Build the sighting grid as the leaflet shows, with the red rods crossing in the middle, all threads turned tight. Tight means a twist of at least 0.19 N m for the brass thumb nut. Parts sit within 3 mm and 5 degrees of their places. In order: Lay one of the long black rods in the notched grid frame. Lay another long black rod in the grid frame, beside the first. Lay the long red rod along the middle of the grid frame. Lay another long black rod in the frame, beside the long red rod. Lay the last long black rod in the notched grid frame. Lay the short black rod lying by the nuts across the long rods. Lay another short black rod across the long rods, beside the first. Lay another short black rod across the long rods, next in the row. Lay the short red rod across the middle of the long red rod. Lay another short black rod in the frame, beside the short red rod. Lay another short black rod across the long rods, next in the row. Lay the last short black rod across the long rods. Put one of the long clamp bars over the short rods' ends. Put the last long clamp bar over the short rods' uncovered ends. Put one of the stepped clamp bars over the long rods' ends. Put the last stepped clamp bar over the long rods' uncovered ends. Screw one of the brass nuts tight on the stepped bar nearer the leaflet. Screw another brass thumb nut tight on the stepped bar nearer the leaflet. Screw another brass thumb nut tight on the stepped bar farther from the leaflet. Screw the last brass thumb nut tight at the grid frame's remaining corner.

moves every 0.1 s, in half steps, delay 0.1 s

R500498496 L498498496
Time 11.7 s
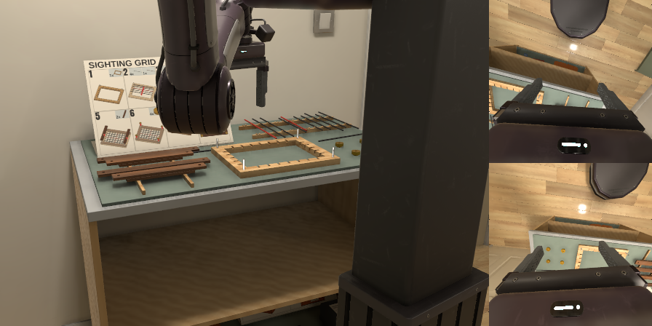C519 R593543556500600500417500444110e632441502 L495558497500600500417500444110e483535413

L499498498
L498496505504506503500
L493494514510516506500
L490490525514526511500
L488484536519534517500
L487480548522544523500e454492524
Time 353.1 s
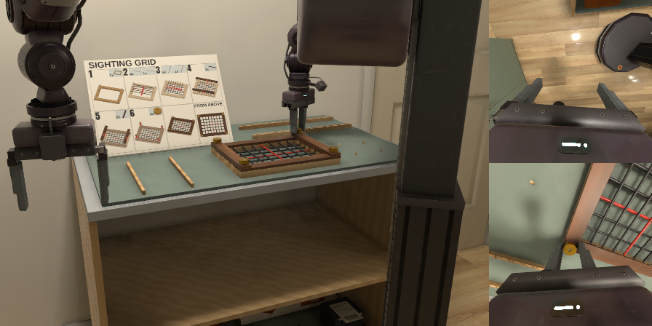C519 R541606630500600500441500419032e576472609 L429581430500600500598500521110e471477380

R502498499501382502500
R501498497501382502500
R501498497500382500500
R502498499500384500500
R502498499500384500500
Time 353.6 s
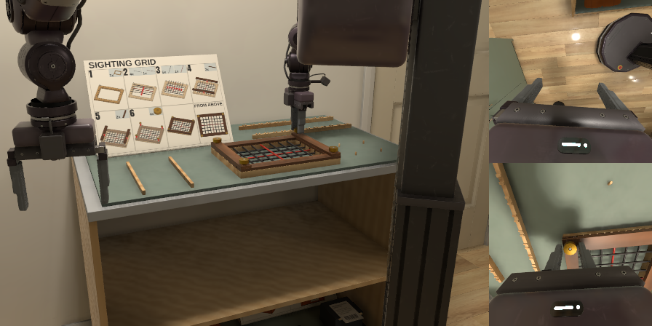C519 R541606630500600500546500411032e573470609 L429580430500600500598500521110e471477379

R501498497502382499500
R503498496502384499500
R504498498500384500500
R502498499500382500500
R502498499500382500500e472490502
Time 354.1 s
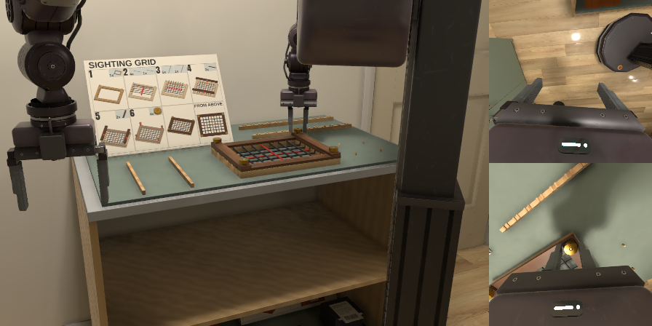C519 R541606629500600500600499501032e570469609 L429580430500600500598500521110e471477379

R501498497500384500500
R501498497500384500500
R501498497498382501500
R502496499498382501500
R502498499500384500500e457490498
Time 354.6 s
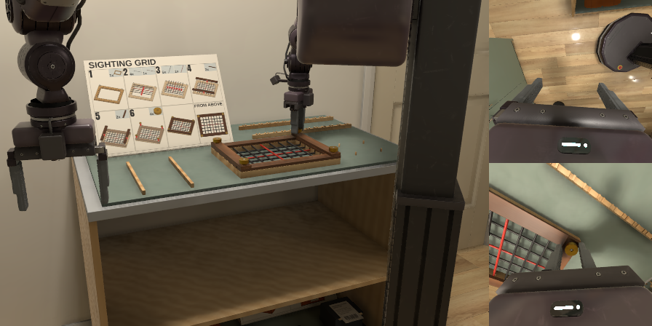C519 R541606629500600500543500590032e562466609 L429581430500600500598500521110e471477380

R502498499501384502500
R504498498500384500500
R502498499500382500500
R501498497500382500500e441498492
R501498497500410500468
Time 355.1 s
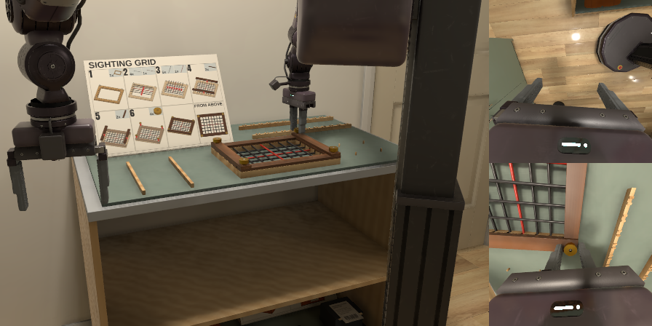C519 R541606630500600500439500579032e550463608 L429581430500600500598500521110e471477379

R501498497500458500500
hold
hold
hold
R502498499500500500500
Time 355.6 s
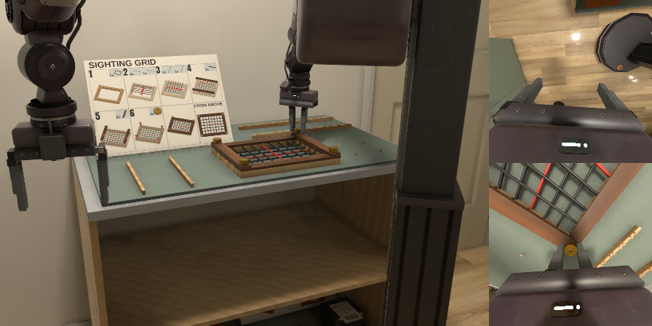C519 R541606630500600500412500548025e544463607 L429581430500600500598500521110e471477379

R502498499500526500500
R502498499501574502500
R502498499501606502500
R502498499501616502500
R502498499500616500500e545510506
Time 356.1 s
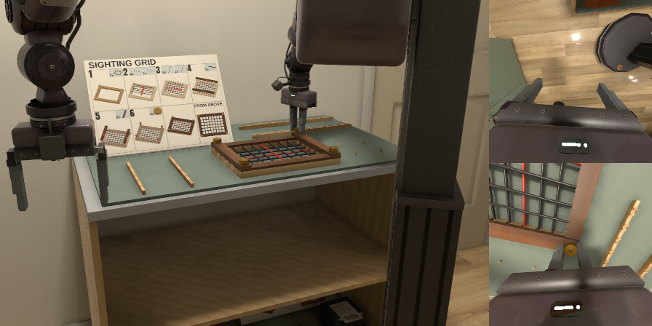C519 R541606630500600500443500583024e551463609 L429581430500600500598500521110e471477379

R501498497500616500500
R503498496500616500500
R501498497500618500500
R501498497500618500500
R500498496500616500500
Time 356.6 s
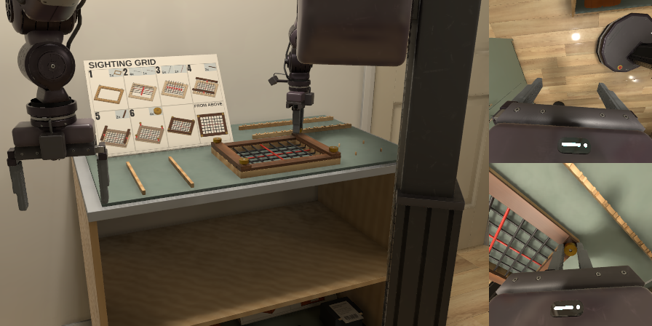C519 R541606630500600500549500587024e563466609 L429580430500600500598500521110e471477379

R500498496502616499500
R500498496502616499500
R500498496500616500500
R500498496501618502500
R497498495501618502500
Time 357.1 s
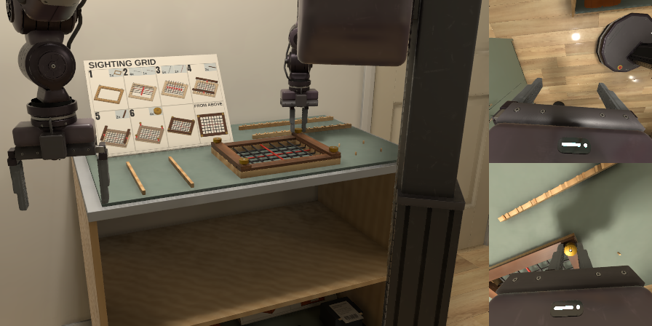C519 R542606630500600500600500496024e570469609 L429580430500600500598500521110e471477380

R497498495500616500500
R497498495501616502500
R498498496501618502500
R498498496501618502500
R498498496501616502500
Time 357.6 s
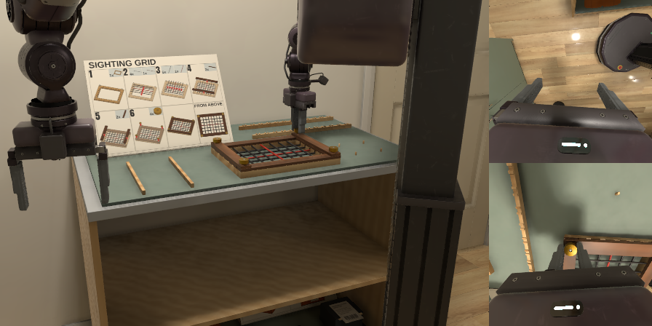C519 R542606630501600500541500409024e574471609 L429580430500600500598500521110e471477380

R496498497501616502500
R496498497501618502500
R496498497501618502500
R497498499501616502500
R497498499501616502500
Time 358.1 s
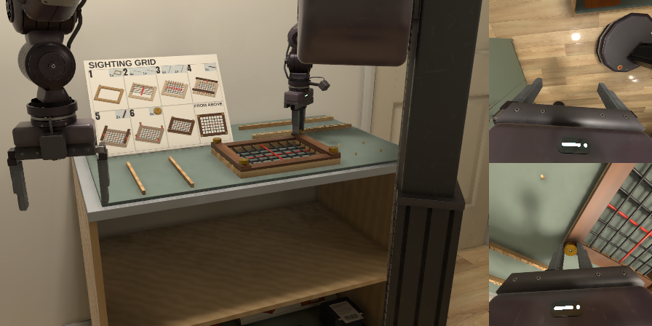C519 R542606629501600500436500423024e577473609 L429580430500600500598500521110e471477380

R499498498503618501500
R499498498503592501500
R500498500501544502500
hold
hold
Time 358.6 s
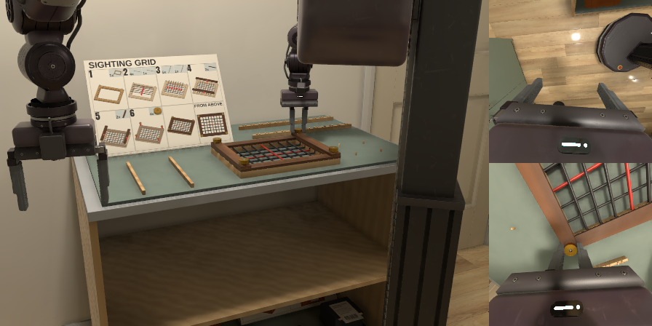C519 R541606629500600500400500497024e578474608 L429580430500600500598500521110e471477380

R500498500500500500510
R500498500500500500508
hold
hold
hold
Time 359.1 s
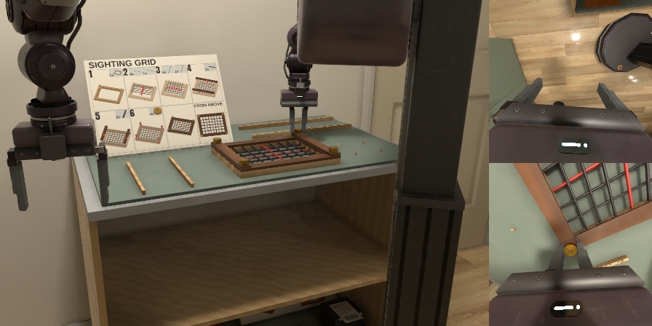C519 R541606629501600500400501498025e578474609 L429580430500600500598500521110e471477380

hold
R503498496500492500500
R503498496500450500500
R501498497500406500500
R501498497500388500500
